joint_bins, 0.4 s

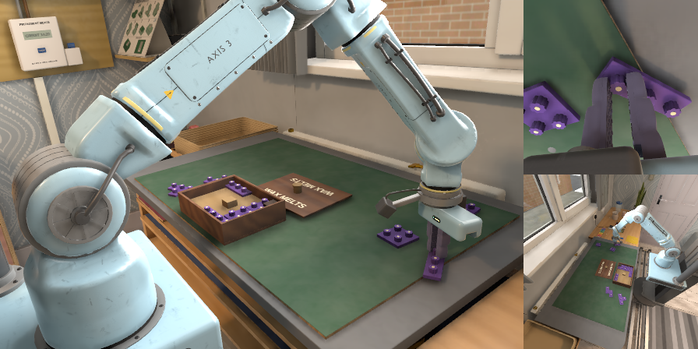R joints 0 53 -22 96 20 43 -33, 589 -139 26, 0 0 -100, -30 -95 0, 12. Torso joints 509. Base. Camera 13 -511 431, 49 79 -37, 83 -55 -8

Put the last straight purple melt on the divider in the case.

123 121 125 131 125 133 132 33 128 128 128 128
